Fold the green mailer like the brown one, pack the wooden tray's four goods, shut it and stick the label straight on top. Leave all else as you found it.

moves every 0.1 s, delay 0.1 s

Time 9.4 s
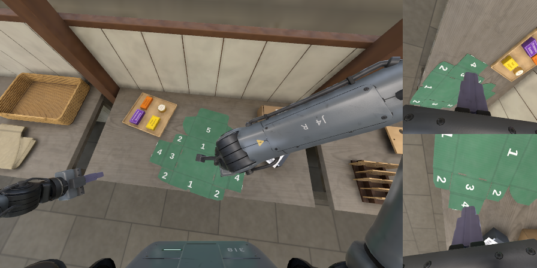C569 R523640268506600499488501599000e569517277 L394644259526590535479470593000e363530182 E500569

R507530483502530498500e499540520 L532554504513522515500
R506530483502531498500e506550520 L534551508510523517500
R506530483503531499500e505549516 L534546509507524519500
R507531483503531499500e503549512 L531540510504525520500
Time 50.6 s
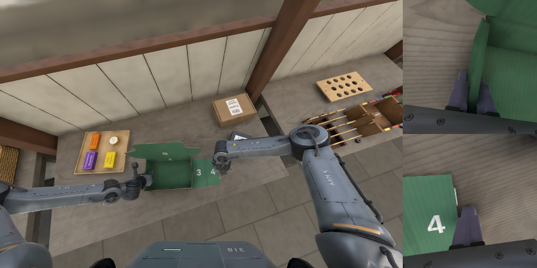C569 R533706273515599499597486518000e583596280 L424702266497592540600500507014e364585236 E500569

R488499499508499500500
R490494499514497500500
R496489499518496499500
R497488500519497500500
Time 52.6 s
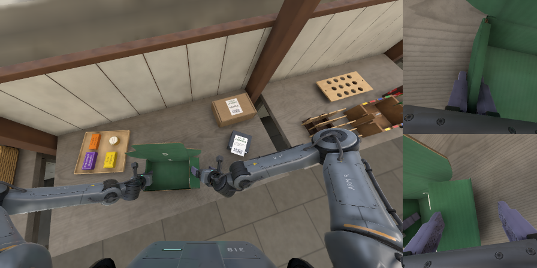C569 R498679270459583538591541507090e599592275 L424702266498592540600500506014e364585236 E500569

R466521497500500492500
R467524498501500491472
R474522499501500487500
R483518499501500484467
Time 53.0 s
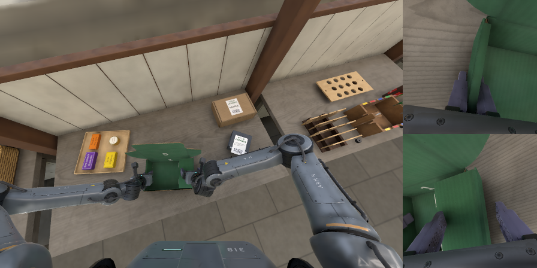C569 R485687269468586538594532507082e578606276 L424702266498592540600500506014e364585236 E500569

R494520500501500483500
R502524500501500483487
R504523500501500487500
R504519500501500492479
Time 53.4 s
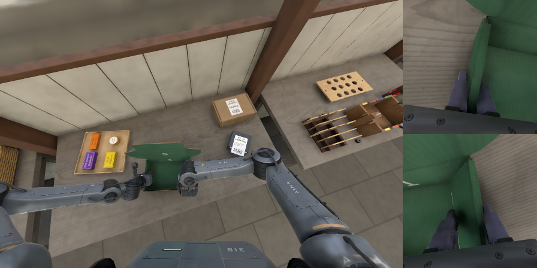C569 R482696269490591540599508508043e558619268 L424702266497592540600500507014e364585236 E500569

R507512501501500496500
R505505500500500499490
R508502500500500500490
R511500500500500500490
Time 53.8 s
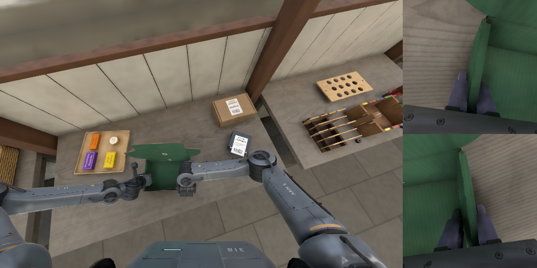C569 R484700269497591541600500507024e555620266 L424702266497592540600500507014e364585236 E500569

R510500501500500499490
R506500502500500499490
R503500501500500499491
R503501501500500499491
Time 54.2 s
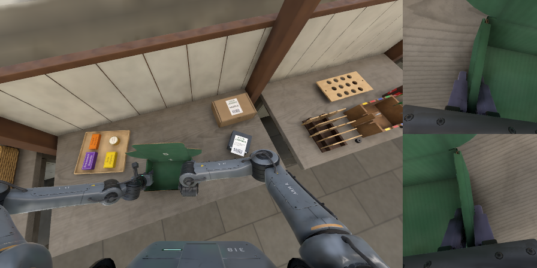C569 R486700269497591540600501507018e558620266 L425701266498592540600499506014e364585236 E500569

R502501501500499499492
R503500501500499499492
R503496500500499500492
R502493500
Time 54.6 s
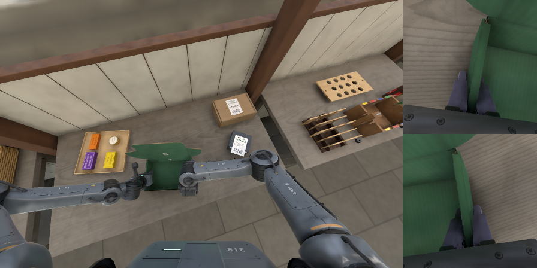C569 R487700269497591541600500507015e557620266 L425701266498592540600499507014e364585236 E500569

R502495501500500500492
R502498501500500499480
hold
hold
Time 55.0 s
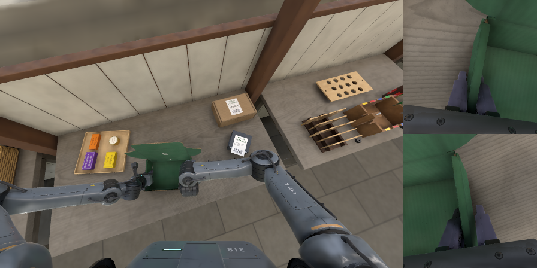C569 R487698269497591540600500507016e557620266 L425701266498592540600499507014e364585236 E500569

R502501501500500500500
hold
R502500500
hold
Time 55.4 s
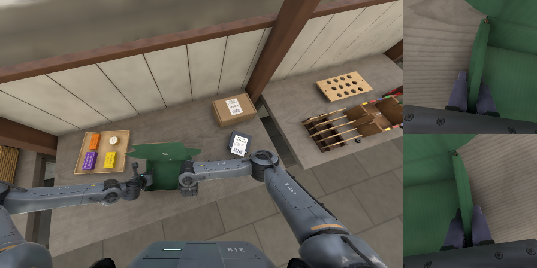C569 R487698269497591540600500507014e557620266 L425701266498592540600499507014e364585236 E500569

hold
hold
hold
R501501500500499500507
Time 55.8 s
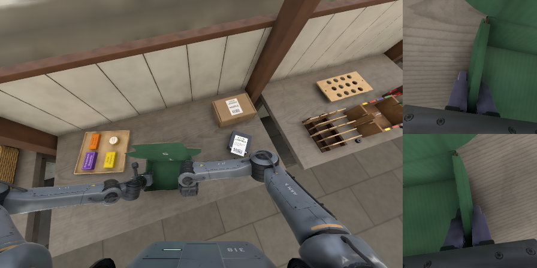C569 R487698269497591541600500507013e557621266 L425701266498592540600499507014e364585236 E500569

R501508500
R501515500
R502518500
R503520500500500500507
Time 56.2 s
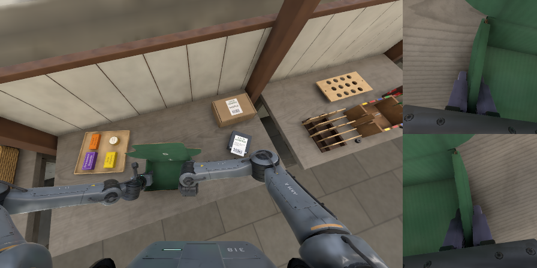C569 R486701269497591540600500507015e557620266 L425702266498592540600500507014e364585236 E500569

R502518501
R502517502
R502516503
R502516503
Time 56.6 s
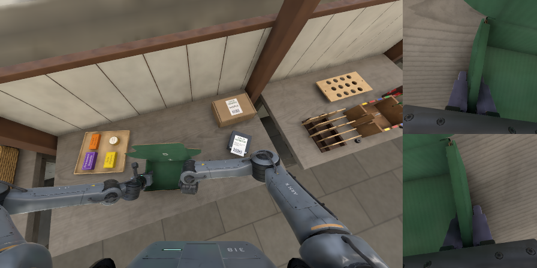C569 R487703268498594535600500507014e558621266 L425702266498592540600500507014e364585236 E500569

R502516504
hold
hold
R502514505
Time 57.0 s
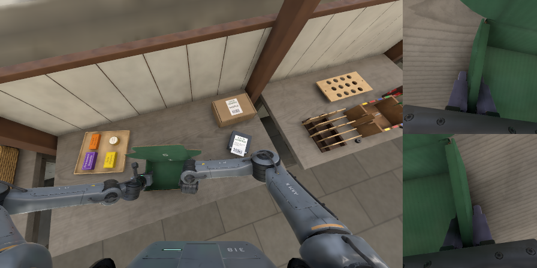C569 R487704268497594534600500507014e558621266 L425702266498592540600500507014e364585236 E500569

R502505504
R502496504
R501495504
R501497503
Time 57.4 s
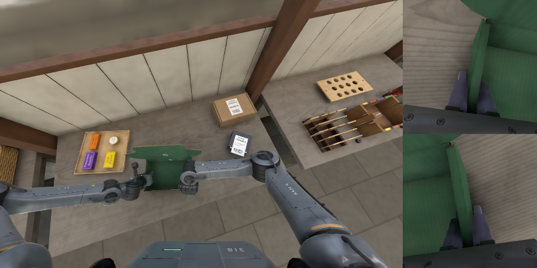C569 R487702268498593536600500506014e558621266 L425701266498592540600500507014e364585236 E500569

hold
hold
R502500501502499500514 L499502500500500500514
hold
hold
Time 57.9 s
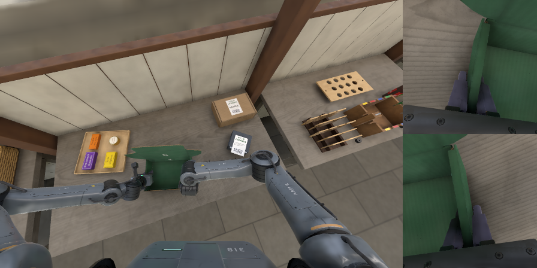C569 R487702269498592539600500507014e558621266 L425701266498591540600500507014e364585236 E500569

hold
R501501500 L499501500
L499501500
R501498499501499501500 L500497499499500499500
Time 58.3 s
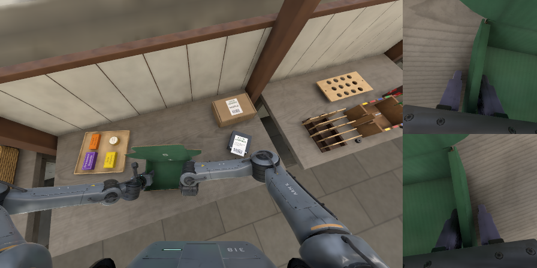C569 R487702269498592540600500507028e558621266 L425701266497592540600500507028e364585236 E500569

R501484496500497506500 L503480495494501496500
R500468494499495512500 L507460490488503493500
R502458497499495515500 L498450492489502495500
R504455499499494516491 L483449496494500500505
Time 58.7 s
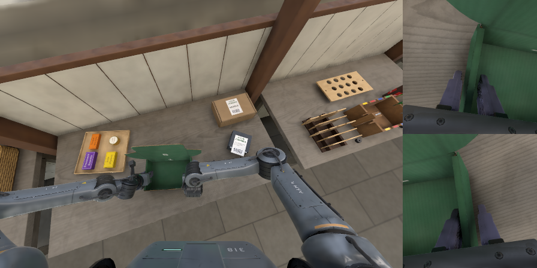C569 R487697268490591540599506510028e565618269 L425695264502594534600496506028e360578231 E500569

R515463501496498516500 L465462501497499504500
R531477505493504515482 L447482506499499505513
R541487508491508514500 L438496510499499504500
R544490510491509513489 L436501512499500502522
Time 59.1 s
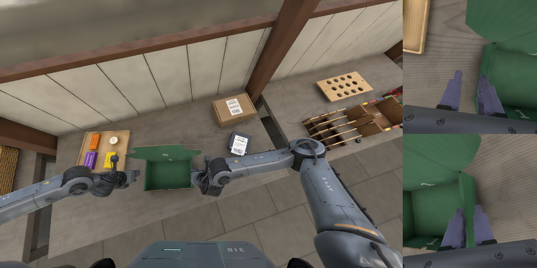C569 R495679268466588534594532511011e591605272 L411677264500596526600498506028e355568213 E500569

R544490511491509513500 L436502515
R544490510491509514500e560473458 L436503515500500500508
R532492508494507510500 L437503515
R514497504 L437503516501501501509
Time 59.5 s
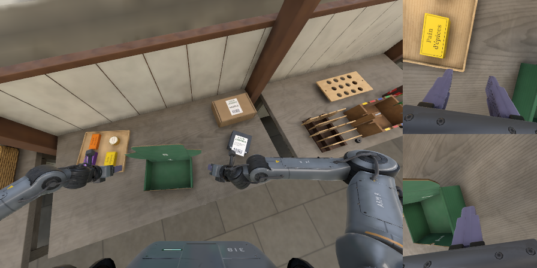C569 R514675272454584527586550492000e621593257 L383677270499597525600499506058e354565200 E500569

L436502516
R500501500 L437502515500500500508
L438503516500500500500
L438504515500500501503
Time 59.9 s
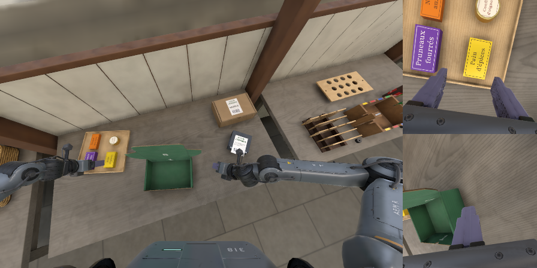C569 R518674273451583527584553489000e625591254 L355679277499597526600499505075e354564200 E500569

L450518512
L468539508
L485538504
L495519501
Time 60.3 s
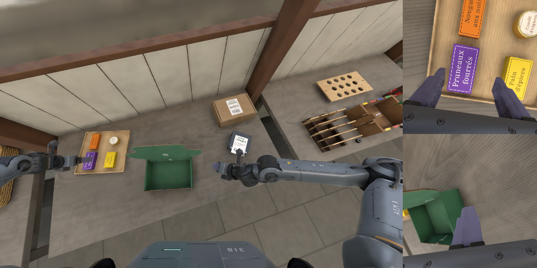C569 R518674273451583527584553489000e625591254 L333687282499597526600499505078e355569213 E500569

hold
L500500499500500500500
hold
L500500500500500500496
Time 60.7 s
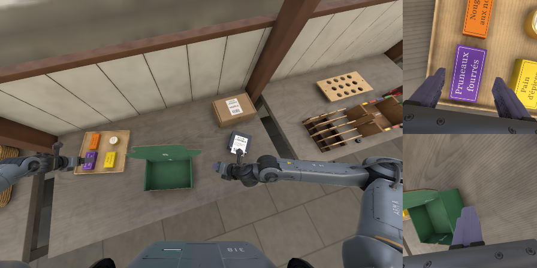C569 R518674273451583527584553489000e625591254 L332692282499597526600500505078e356571216 E500569

L500508501
L499518502500499500500
L499523501500498500500e505508518
L499521500500499500496
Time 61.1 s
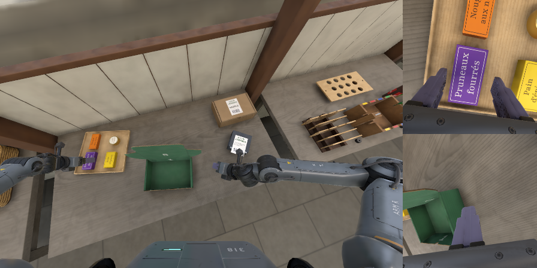C569 R518674273451583527584553489000e625591254 L332694283499597526600500505074e356573219 E500569

L499514501
L499509499500500501496
L500504500
L500501500500500500496
